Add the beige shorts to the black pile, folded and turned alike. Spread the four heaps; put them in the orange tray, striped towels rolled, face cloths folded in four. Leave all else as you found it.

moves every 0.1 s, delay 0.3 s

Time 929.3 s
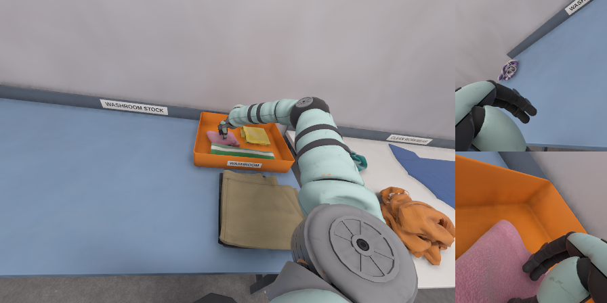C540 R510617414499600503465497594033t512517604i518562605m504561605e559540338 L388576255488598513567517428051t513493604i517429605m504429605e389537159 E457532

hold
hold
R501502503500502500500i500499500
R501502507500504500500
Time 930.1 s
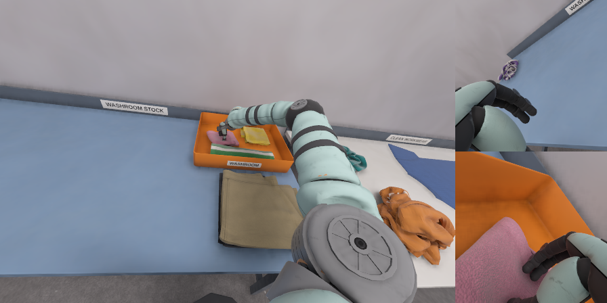C540 R510619416499600503467496594032t513516604i518560605m504560605e556542340 L388576255488598513567517428051t513493604i517429605m504429605e389537160 E457532

R501503509501505500500m500503501
R501503510501505500500i501502501
R501502510501504500500
R501502509502504500500t500503501
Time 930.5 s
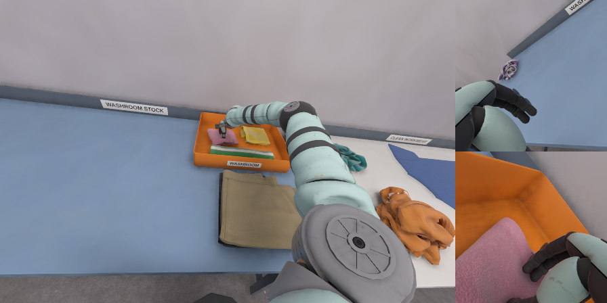C540 R509619420498600505474495596032t513516604i517561605m503560605e553544340 L388576255488598513567517428051t513493604i517429605m504429605e389537160 E457532

R501503509502504500500
R502502509502504500500t500502500i500501500
R501503509502504500500m500502500
R501503509501504500500
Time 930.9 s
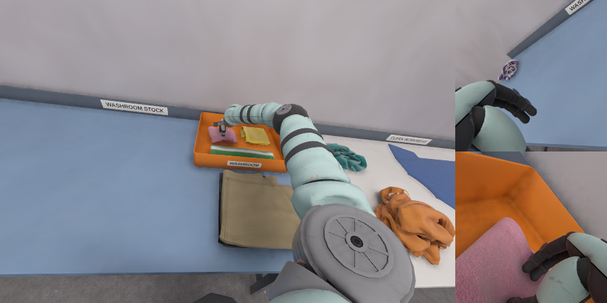C540 R509619425499600506480494598032t513517605i518561606m503561606e549547341 L388576255488598513567517428051t513493604i517429605m504429605e389537160 E457532

R501503509501504500500
R501503510502505500500
R501503510502505500500
R501503508502504500500i500500499
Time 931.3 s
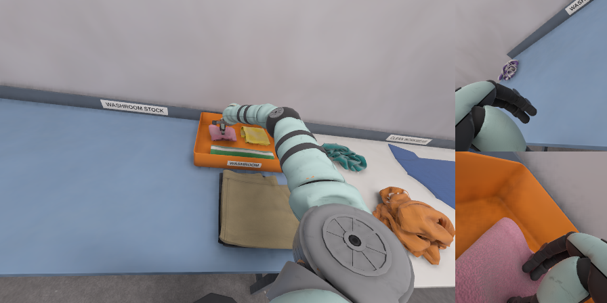C540 R509619429499600508486492599032t513518605i518562606m503562605e545550341 L388576255488598513567517428051t513493604i517429605m504429605e389537160 E457532

R501503504m500501500
hold
hold
R501501500t501501500m500501501
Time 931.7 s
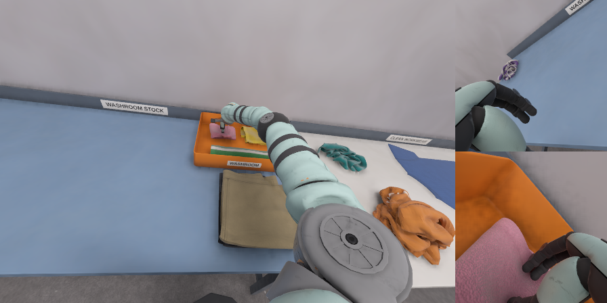C540 R509619433499600510493490599032t513518605i518562605m503562605e540555341 L388576255488598513567517428051t513493604i517429605m504429605e389537160 E457532

R500489499i500500501m500500501
R499477497
R499472489500498500500t501500500e512471499
R499471480499496500500t500499500m500499499e517466497
R499472475499495500500
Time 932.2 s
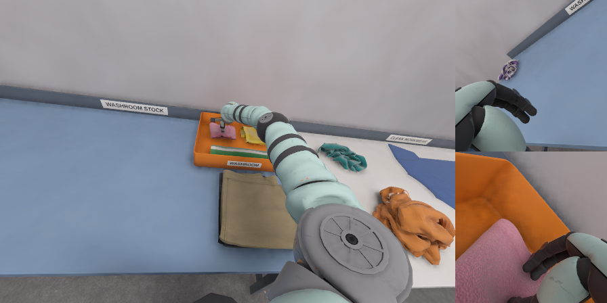C540 R509617433499600510493490599032t513518604i518562605m503563606e541553341 L388576255488598513567517428051t513493604i517429605m504429605e389537160 E457532

R498473475498495500500
R497474476498494500500
R497475476498494500500
R497479473497494499500
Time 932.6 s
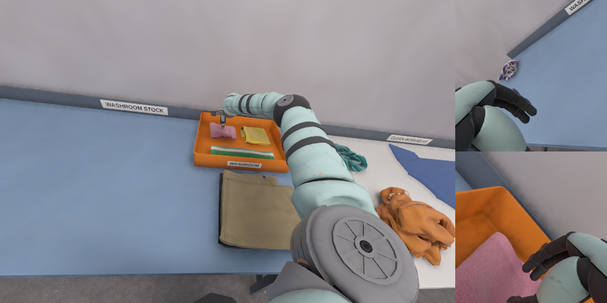C540 R508608427499600510489490599032t513518605i518562606m503562605e549539339 L388576255488598513567517428051t513493604i517429605m504429605e389537159 E457532

R496483469497493499500
R495485468497492499500
R494486468497492499500
R494486467497492500500
